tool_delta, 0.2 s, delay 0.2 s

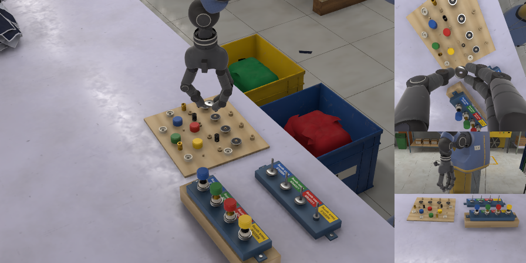R -14 1033 1428, 1 100 0, 99 -1 -13, 21, tips 0 -23 176, 15 20 178, -15 19 178. Base. Camera 2124, -3 62 78, 100 4 0

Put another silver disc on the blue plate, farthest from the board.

R397549499500499482485t500508498i500492497m500493498 B500500500
